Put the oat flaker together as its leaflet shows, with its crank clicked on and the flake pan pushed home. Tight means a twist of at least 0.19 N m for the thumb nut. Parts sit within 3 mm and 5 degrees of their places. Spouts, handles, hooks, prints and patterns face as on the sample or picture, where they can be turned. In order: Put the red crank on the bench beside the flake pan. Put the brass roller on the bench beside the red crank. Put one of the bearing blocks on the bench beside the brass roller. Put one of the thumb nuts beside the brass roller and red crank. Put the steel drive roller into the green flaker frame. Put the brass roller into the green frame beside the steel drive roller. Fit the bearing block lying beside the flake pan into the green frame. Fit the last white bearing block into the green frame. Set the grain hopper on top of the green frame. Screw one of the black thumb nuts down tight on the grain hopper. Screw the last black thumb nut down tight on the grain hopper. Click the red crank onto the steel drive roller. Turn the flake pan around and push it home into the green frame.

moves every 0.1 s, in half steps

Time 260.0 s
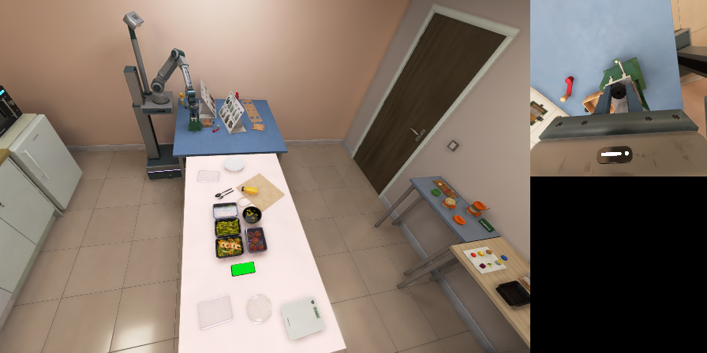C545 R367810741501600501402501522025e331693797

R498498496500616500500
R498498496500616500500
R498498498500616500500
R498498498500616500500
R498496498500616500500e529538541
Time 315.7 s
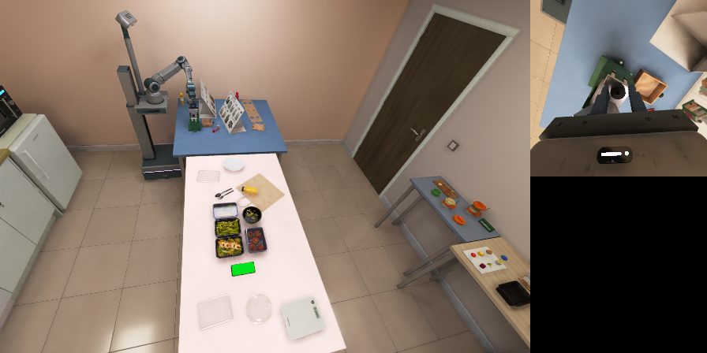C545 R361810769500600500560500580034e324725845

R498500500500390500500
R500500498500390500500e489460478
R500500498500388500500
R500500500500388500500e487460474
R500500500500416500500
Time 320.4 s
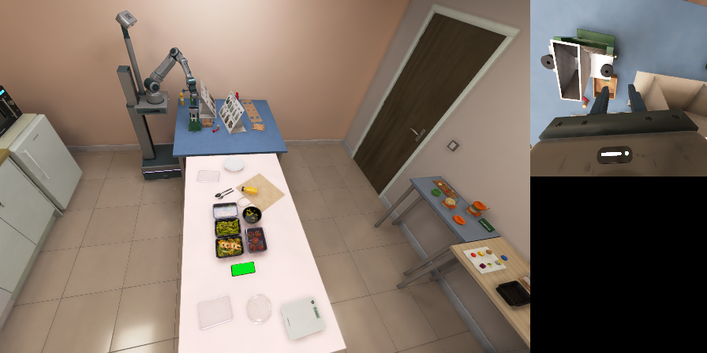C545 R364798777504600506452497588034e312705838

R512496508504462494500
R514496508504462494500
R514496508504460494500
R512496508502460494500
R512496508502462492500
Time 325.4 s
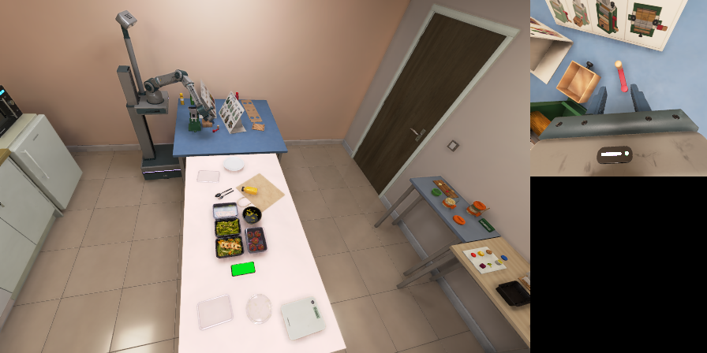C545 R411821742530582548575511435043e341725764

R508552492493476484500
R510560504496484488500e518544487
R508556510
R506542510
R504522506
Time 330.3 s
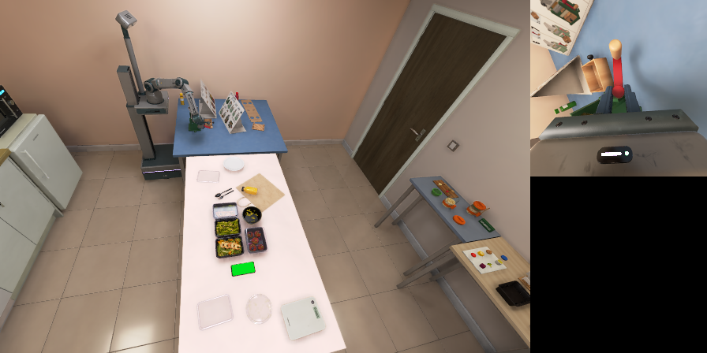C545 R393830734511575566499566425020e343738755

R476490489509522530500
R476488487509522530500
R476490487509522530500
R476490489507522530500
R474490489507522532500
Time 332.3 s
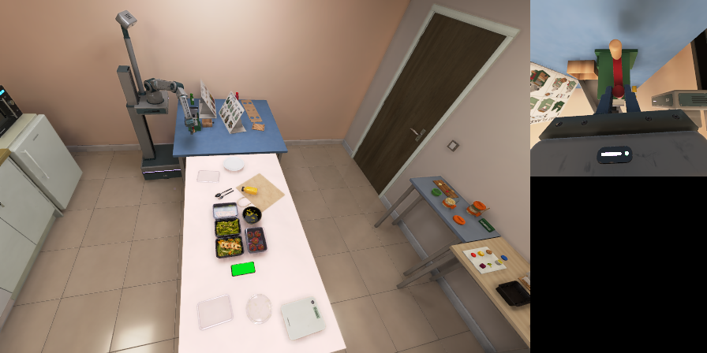C545 R367820721485560579403508476020e336741739

R488524514500506512500
R492526514
R496518510
R498508504498500500500
hold
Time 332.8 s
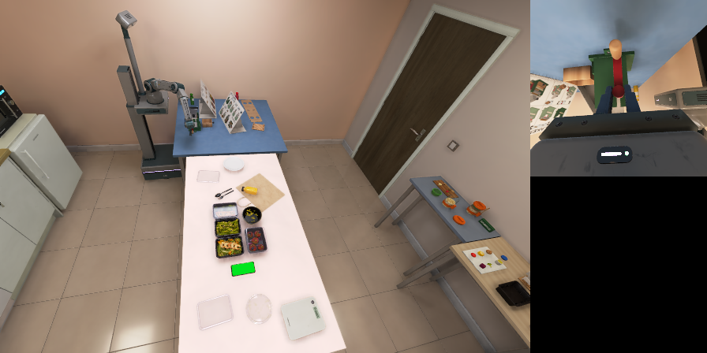C545 R365826723484559579402501480020e337743740

hold
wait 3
R500500502
R502498508
R502498512
R502498514502500498500
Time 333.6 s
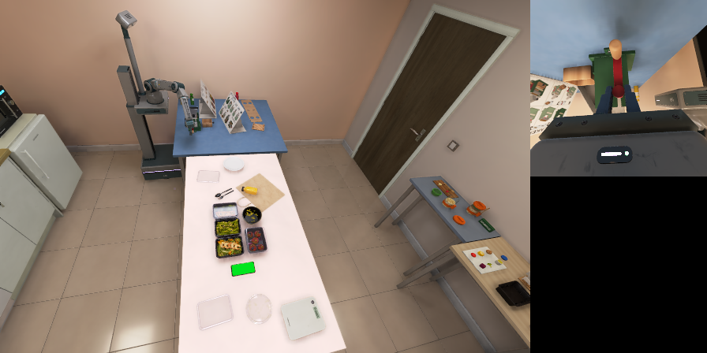C545 R365825724484559579402501480020e338742741

R500500512
R500500512
R498498512
R498498512
R496498510
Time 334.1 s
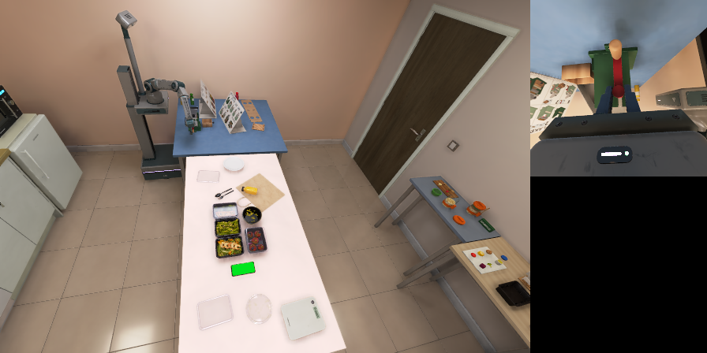C545 R365825728484559580402502480020e338740743

R498500512
R498500512
R496500514
R496498512
R496498512
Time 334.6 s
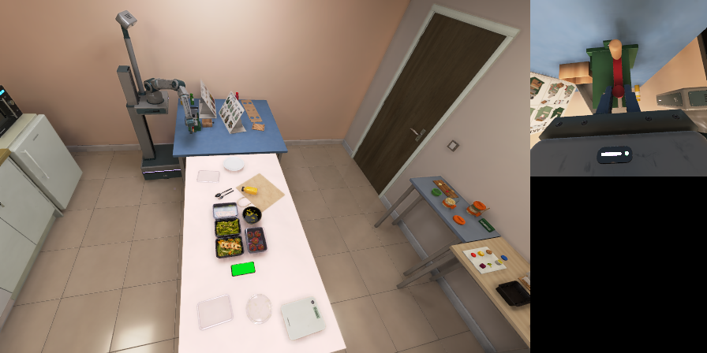C545 R365825731484559580402501480020e338738745

R498498512
R498498512
R498500512
R496500512
R496500512
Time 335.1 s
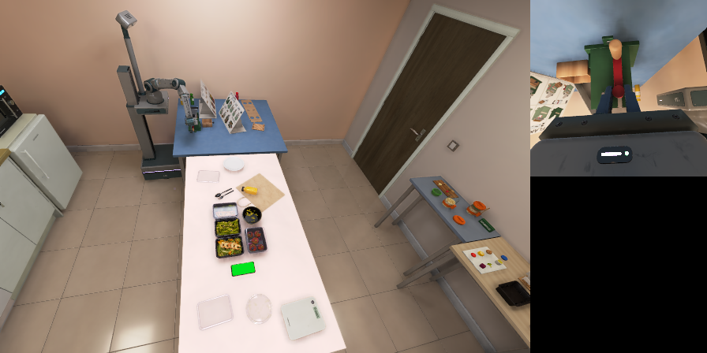C545 R364825733484559580402501480020e339736747

R496498514
R499500516
hold
R499500516
R500498502500500500500 B500500500
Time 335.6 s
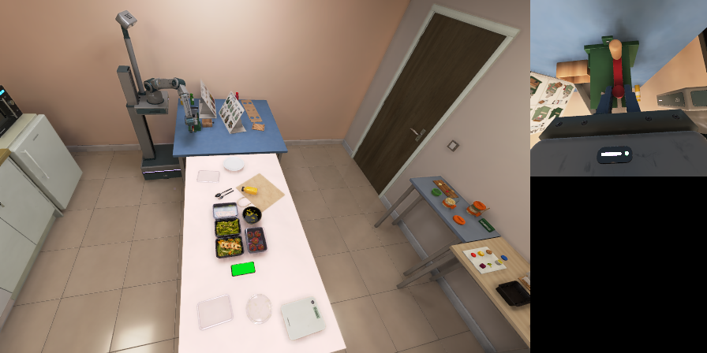C545 R364825733485559579402502480020e339735747

hold
hold
hold
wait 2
R500500502
R502500500
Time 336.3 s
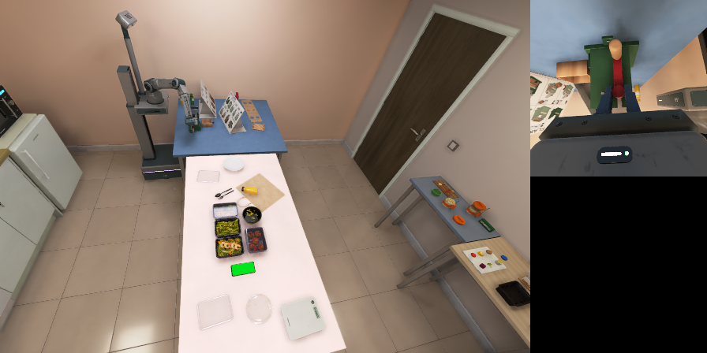C545 R364825733484559579402502479020e339736747

R502500496
hold
R500500496
R500498496500500500500
hold
hold
R500500500
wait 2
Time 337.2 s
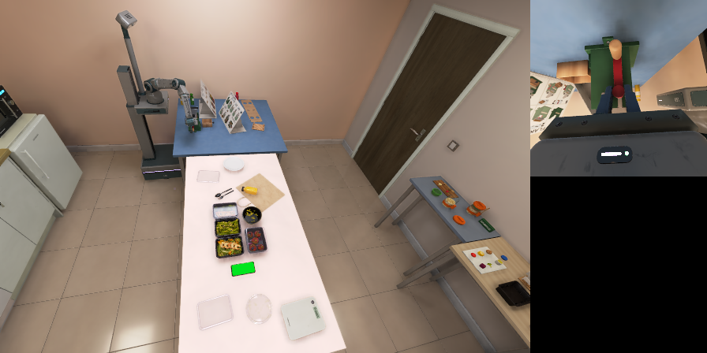C545 R364825733484559580402502480020e339736746

hold
R500500498500500500516
hold
hold
R500500502
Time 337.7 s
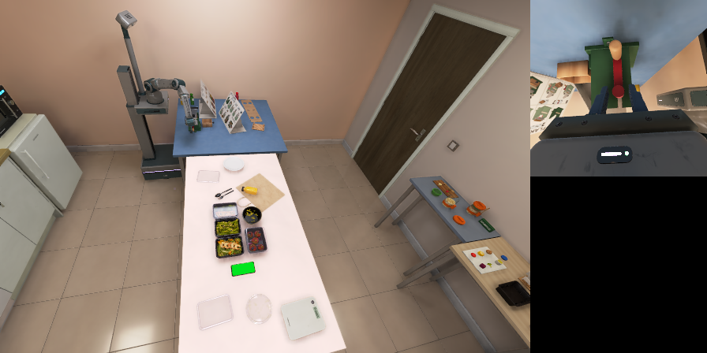C545 R364825733484558580402502480036e338737746

hold
hold
hold
R502488486
R507478470
R515470461496502504500
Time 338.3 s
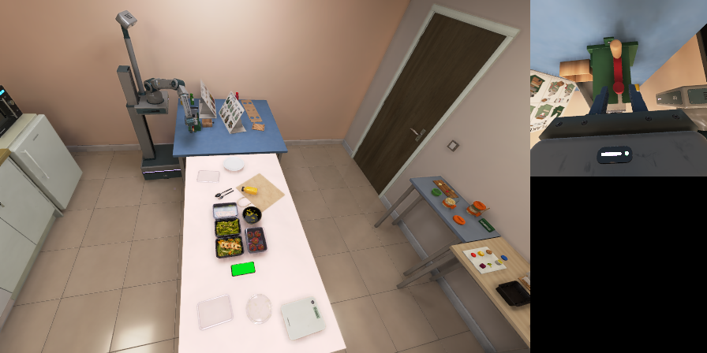C545 R365823729484559579402501480036e338737745

R523470467490506510500
R531476485485510519500
R538486505479512525500
R543494517477512527500
R543494519475514525500
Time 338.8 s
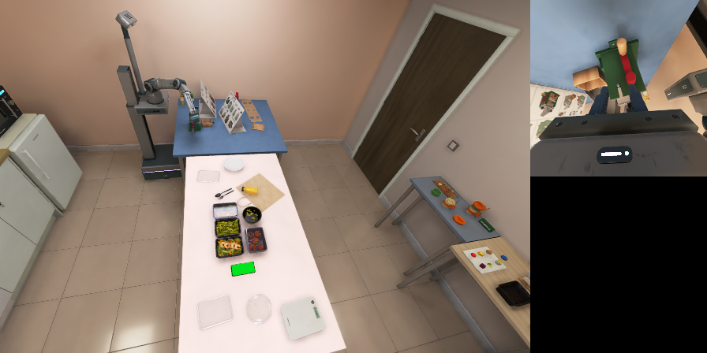C545 R374818728479567571402480490036e340737748

R541496517475516523500
R541494515475516523500
R539494517475516523500
R541494517473518521505
R539494521473518521500
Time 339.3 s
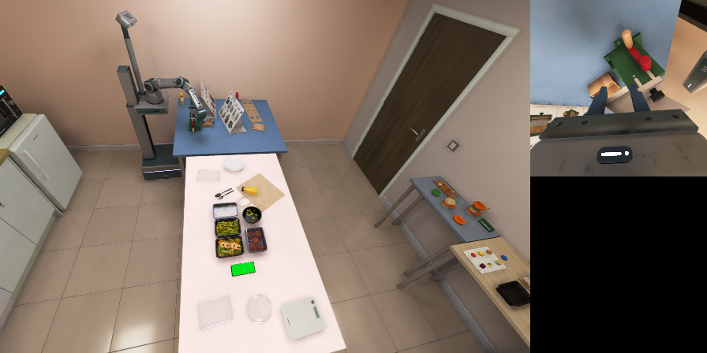C545 R383817732475577559408463509041e344738758

R539494525473518519510
R539494531473520519500
R537494535473520517514
R535494541473520517500
R536494545473520517518
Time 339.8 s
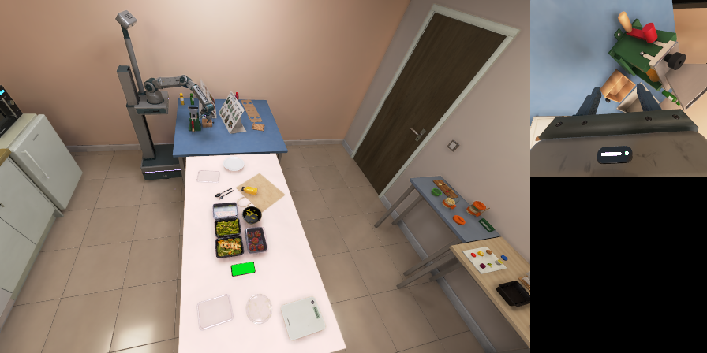C545 R394815741469585543420453537080e348738769

R534494551473520515500
R532494555470520513514e512504566
R530496555470522513500
R528500555470522511509
R524504551470522509500
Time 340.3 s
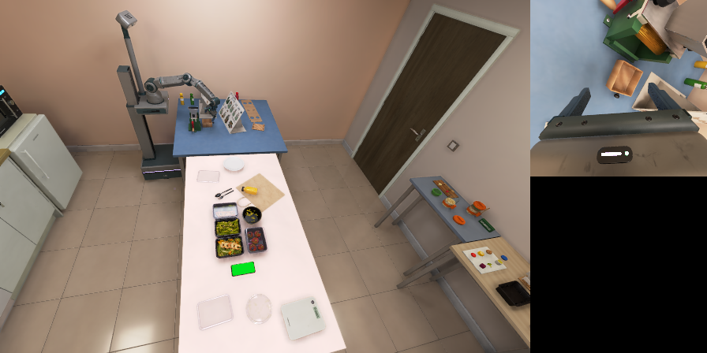C545 R402815755465590526435457563106e350740784

R520508549470522509504
R516512547470522509500
R514516546470522507500
R510518544470522505500
R506520544470524505500
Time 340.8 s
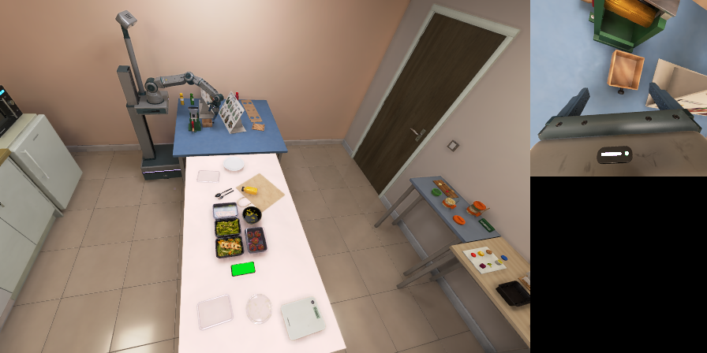C545 R405819767463592509453473584110e351743799

R505522542470524505500
R505522542470522503500
R505526542470522501500
R503534540472520501500
R497548528478516501500
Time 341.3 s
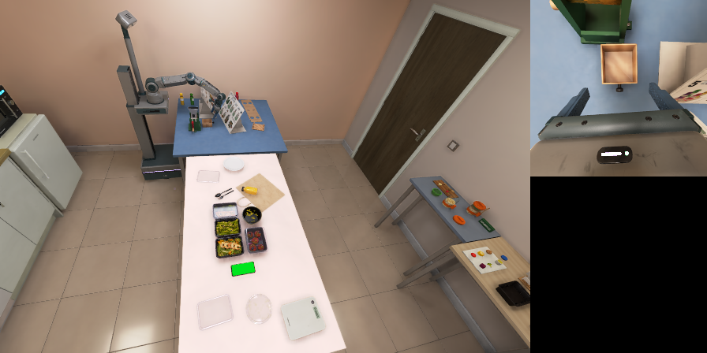C545 R406826777460592493471495596110e350749812

R493558516486510500500
R490552506492506498500e499532524
R492540502
R496522500
hold
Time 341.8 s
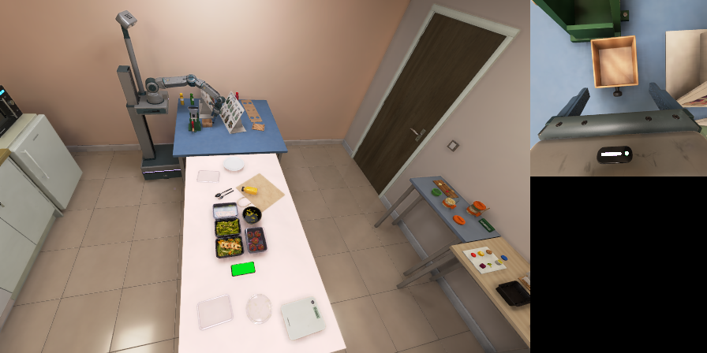C545 R404836779461591490475500597110e350756817

hold
R500500500
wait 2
Re502490492
Re503478482
R500500498e503466472
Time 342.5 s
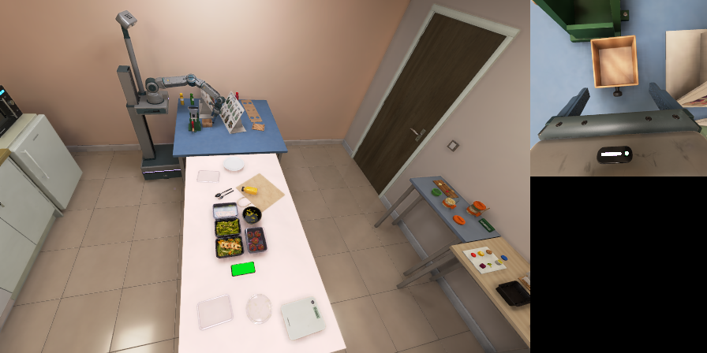C545 R404836779461591490475500597110e350754815

Re503468470
Re503470468
R498500500e503470466
R498500500e505472462
Re503478468
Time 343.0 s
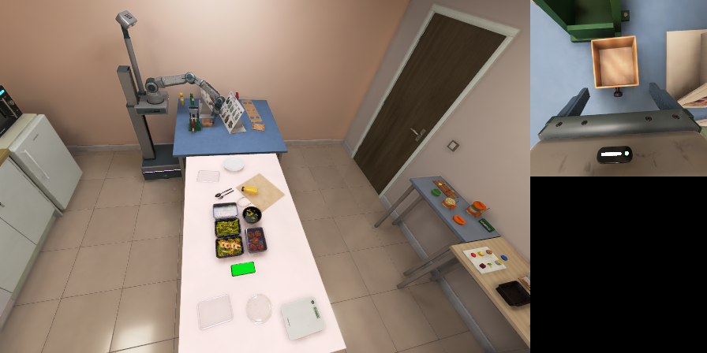C545 R404836779461591490475500597110e350746807

hold
hold
hold
R504512500
R508524498500500502500
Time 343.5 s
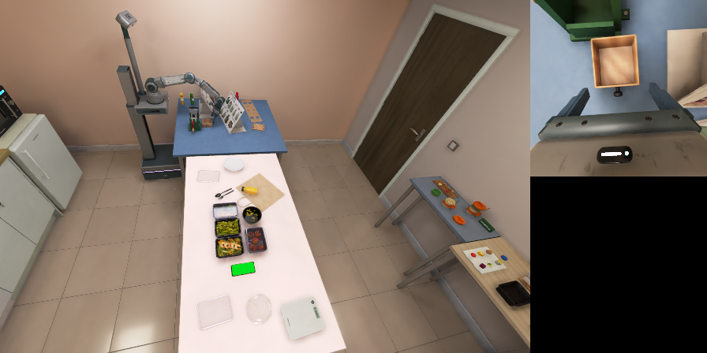C545 R405838779461591490475500597110e351745805

R506534498
R502536496
R494536496
R490532496
R488528496
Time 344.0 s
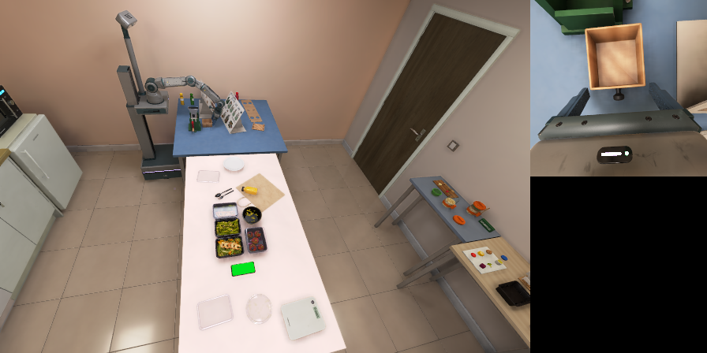C545 R404846778460591490475500597110e352752803

R490522496
R492514498
hold
hold
R502500500500500500460
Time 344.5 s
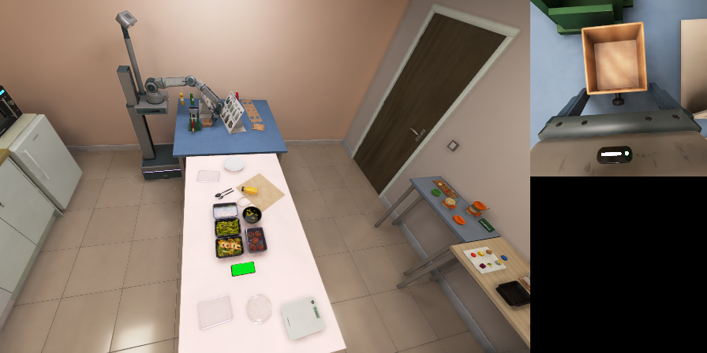C545 R403849777460591490475500597110e352752804

R502500498500500500460
R500500498500500500460
R498500500500500500490
R500500500500500500490
R500500500500500500490
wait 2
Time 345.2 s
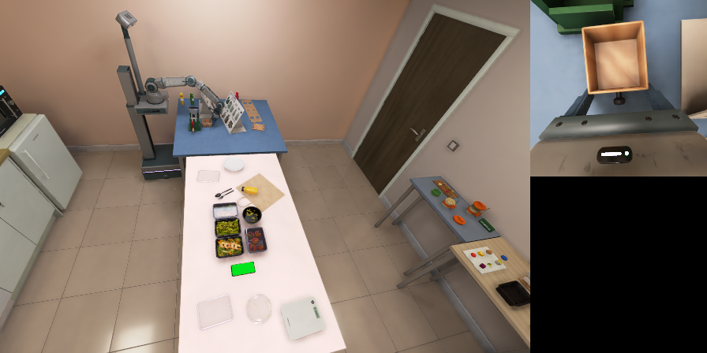C545 R403849777460591490475500597093e352752804

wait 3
R500482500
R500462500
R500438500
R498424500
R502408500
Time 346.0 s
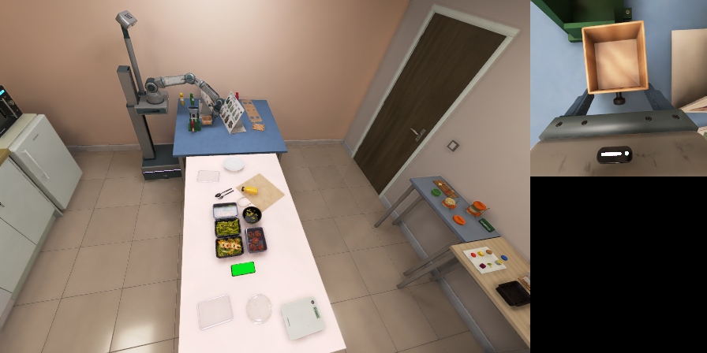C545 R403838777460591490475500597093e351745805

R500398500
R500390500
R500386500
R500386500
R500388500
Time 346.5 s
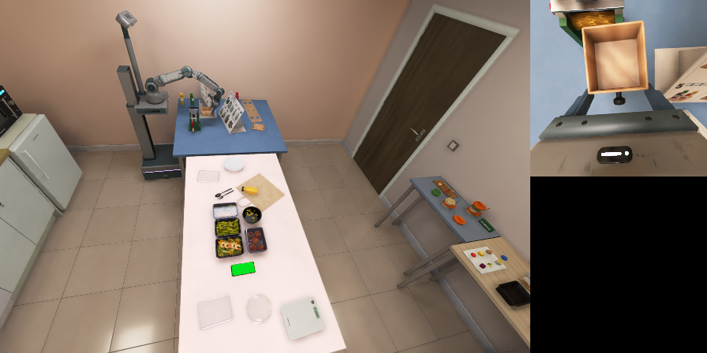C545 R403810777460591490474500597093e345730805

R500388500
R498388500
R492390502502498500500
R480394505506492500500
R458412507510482498500
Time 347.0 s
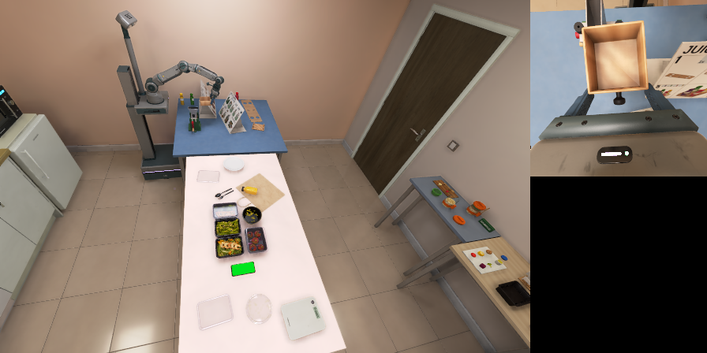C545 R402782778461592490472498596093e339717803

R438434510512474496500
R426466515514470496500
R422490515514466496500
R420510515514466496500
R421514517514466494500
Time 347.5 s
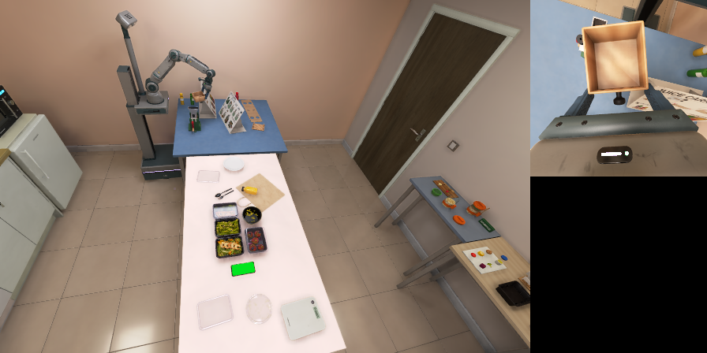C545 R386774780467594491450491586093e320696807

R419514517514466494500e419438485
R420516515514464494500
R420518513514464496500
R420520515512464496500
R421526519510464494500
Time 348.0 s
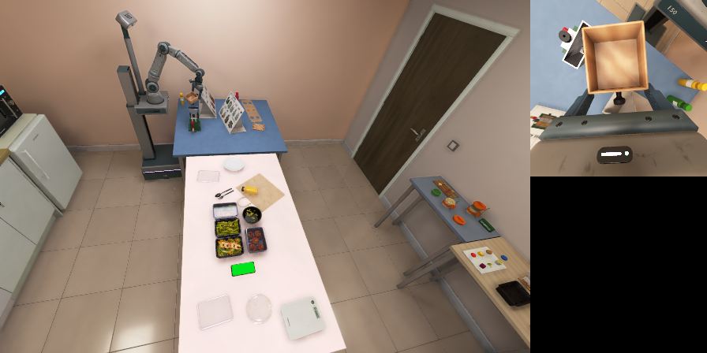C545 R363779785476597494423485562093e300682802

R421532517510464494500
R420542515510466494500
R422548515510464494500
R421556517510464494500
R421560517508464492500
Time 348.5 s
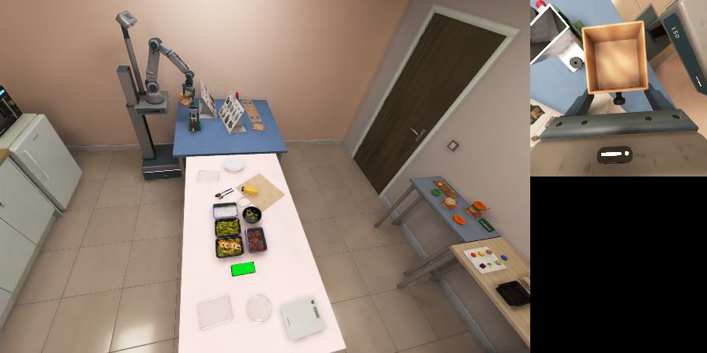C545 R343791789485599496406487533093e284676797

R424564515506466492500
R432562512506470494500
R448548510504476496500
R466532507502484498500
R482514505
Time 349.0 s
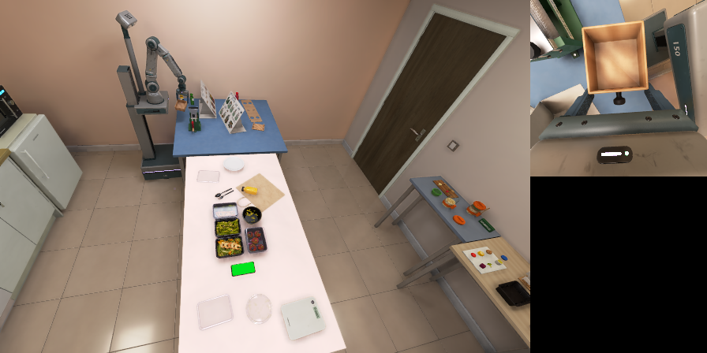C545 R328804792491600497401492509093e280675795

R494504500500498500500
hold
hold
B499500500
B490500500
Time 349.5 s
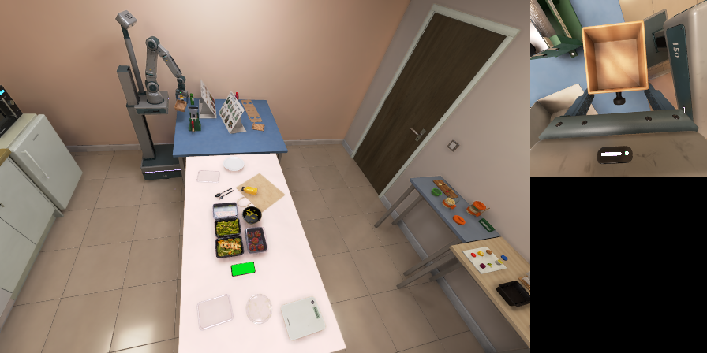C545 R327805792492600497401492508093e280675795

B475500500
R496498500 B459500500
B449500500
B448500500
B455500499
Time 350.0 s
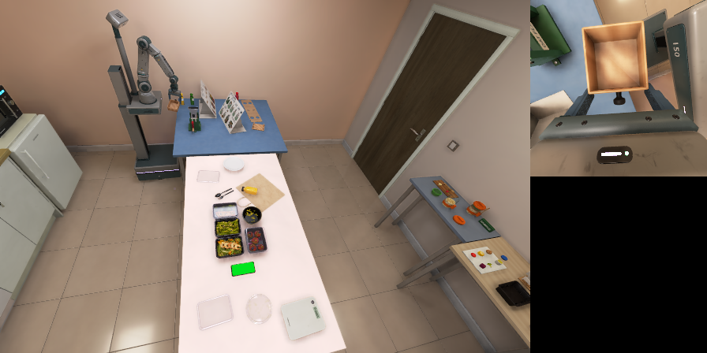C545 R310805788492600497401492508093e261675790

B470500499
B487500499
hold
hold
hold
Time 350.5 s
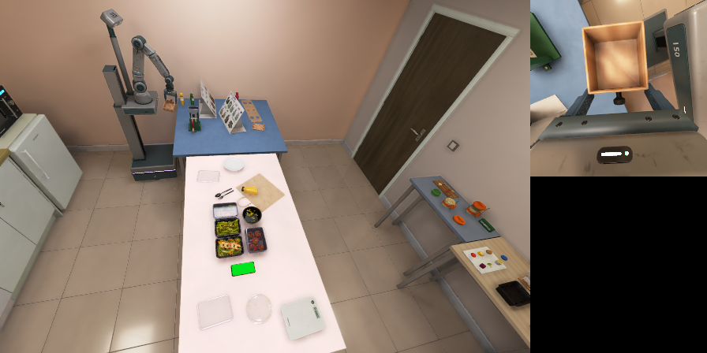C545 R301805785491600497401492508093e254675788

hold
hold
hold
R502500496500494498500
R504500490502488498500
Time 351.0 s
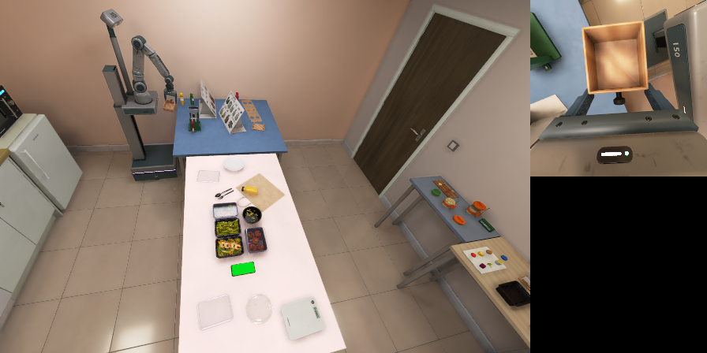C545 R301805785492600497401492507093e254675788

R507502484502478496500
R511502478504472494500
R513502475504466492500
R513502472504464490500
R513502472502464490500
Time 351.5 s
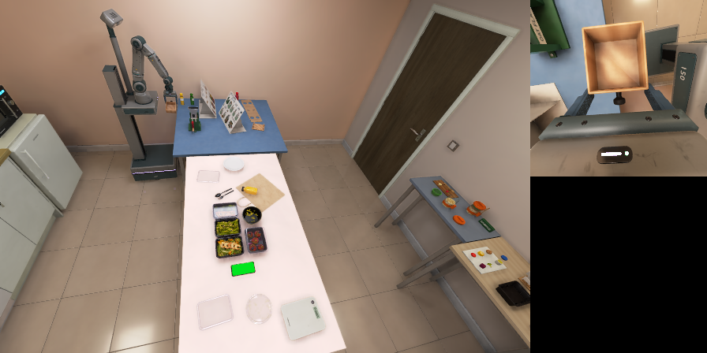C545 R303806779499600499402498481093e254675786

R513502472502464490500
R513502474500464490500
R515504473500464490500
R515504473500464490500
R513502472500464490500
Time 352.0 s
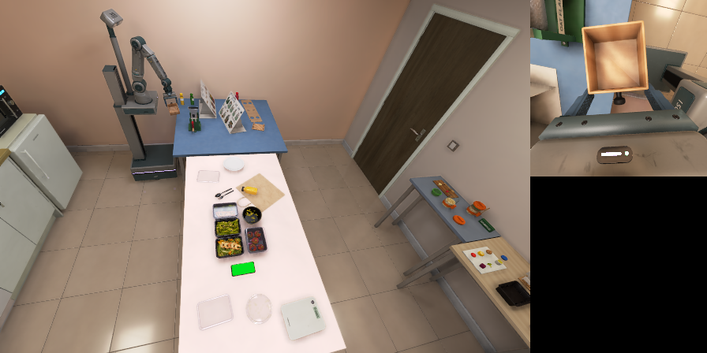C545 R307806773507600500412506454093e255675783

R513502472498464490500
R513502474498462490500
R515502473498462490500
R513502472496464490500
R513502472496464490500
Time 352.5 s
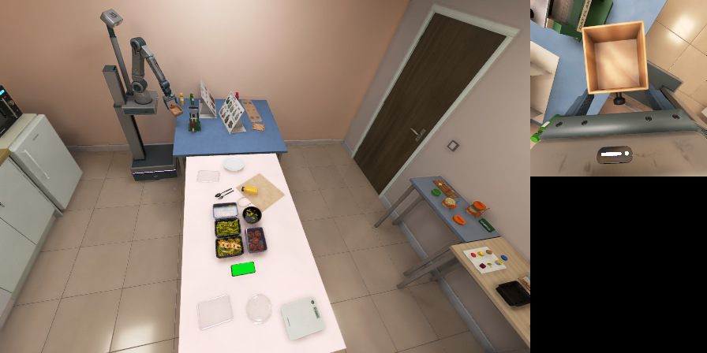C545 R310807766515599503432512428093e256675779

R513502474496464488500
R515502473496464488500
R513502472494464488500
R513502472494464488500
R513502474494464488500
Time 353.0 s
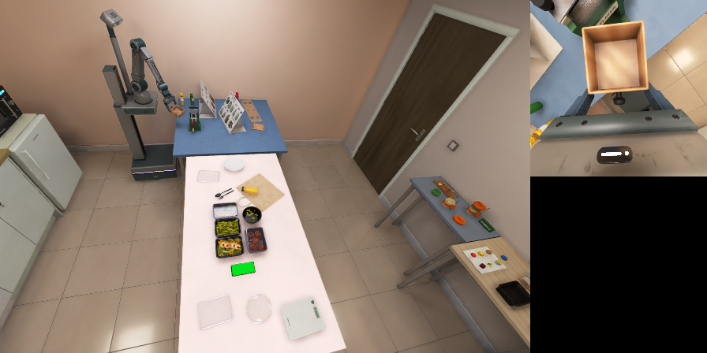C545 R314808758525597505462514408093e257676774

R513502474492464488500
R513502474492464488500
R513502474492464488500
R513502472492464488500
R513502472489466486500
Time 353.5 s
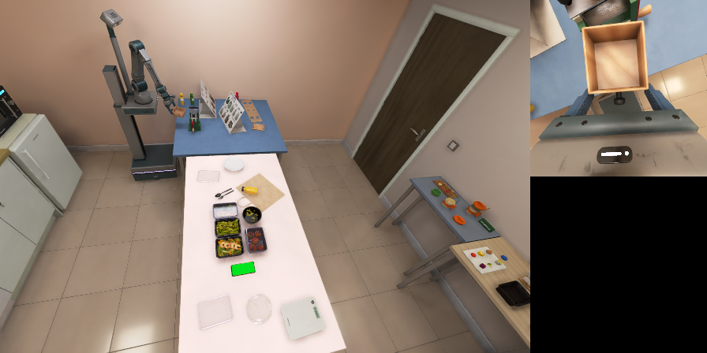C545 R317809751533594507494509401093e258677765

R513502474489466486500
R513504475490468488500
R515508479490472490500
R516516489494482492500
R514520497
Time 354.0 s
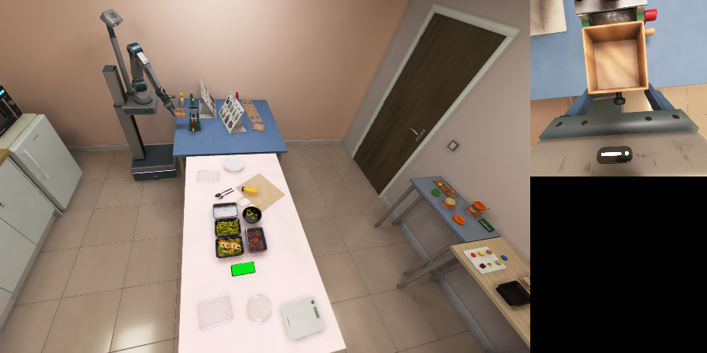C545 R321811745540591508519500402093e257680754

R508514500
R504504500500498500500
hold
hold
hold
hold
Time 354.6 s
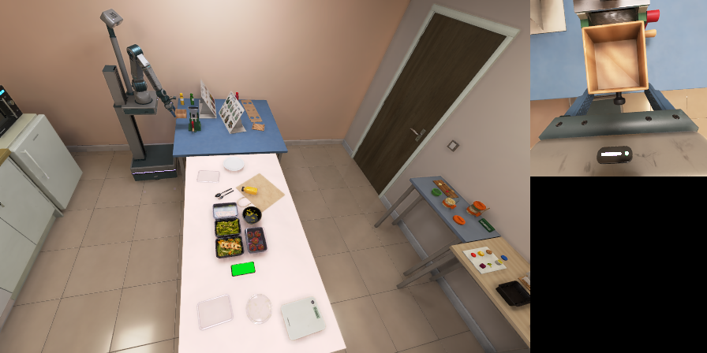C545 R322813745540591509520500402093e259681751

hold
R502518502
R500540502
R500560502e474576343
R502564500e474600339
